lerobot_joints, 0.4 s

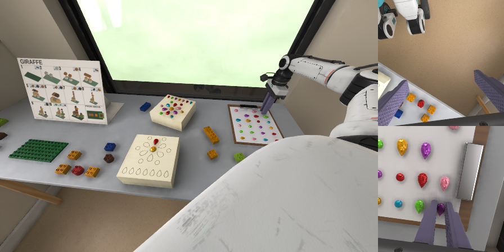R joints 69 88 -78 56 95 -82 101, 324 -725 19, 0 0 -100, 73 -69 0, 16. L joints 131 62 -94 111 -58 112 -125, 344 290 298, 0 0 -100, 0 100 0, 128. Torso joints 241. Base. Head -37 46. Camera 134 -49 472, 55 -42 -72, -61 -80 0
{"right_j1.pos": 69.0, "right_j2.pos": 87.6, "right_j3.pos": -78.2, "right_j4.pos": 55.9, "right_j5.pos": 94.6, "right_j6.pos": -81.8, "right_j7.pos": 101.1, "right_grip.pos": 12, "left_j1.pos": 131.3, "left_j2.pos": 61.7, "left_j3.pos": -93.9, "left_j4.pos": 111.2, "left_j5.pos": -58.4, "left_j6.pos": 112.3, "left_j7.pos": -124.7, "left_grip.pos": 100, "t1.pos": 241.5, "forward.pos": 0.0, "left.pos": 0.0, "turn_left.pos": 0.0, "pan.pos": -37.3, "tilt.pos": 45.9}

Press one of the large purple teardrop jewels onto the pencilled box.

{"right_j1.pos": 71.4, "right_j2.pos": 89.5, "right_j3.pos": -75.4, "right_j4.pos": 60.7, "right_j5.pos": 92.0, "right_j6.pos": -86.3, "right_j7.pos": 100.8, "right_grip.pos": 0, "left_j1.pos": 131.3, "left_j2.pos": 61.8, "left_j3.pos": -93.9, "left_j4.pos": 111.3, "left_j5.pos": -58.5, "left_j6.pos": 112.3, "left_j7.pos": -124.8, "left_grip.pos": 100, "t1.pos": 241.5, "forward.pos": 0.0, "left.pos": 0.0, "turn_left.pos": 0.0, "pan.pos": -37.2, "tilt.pos": 45.9}
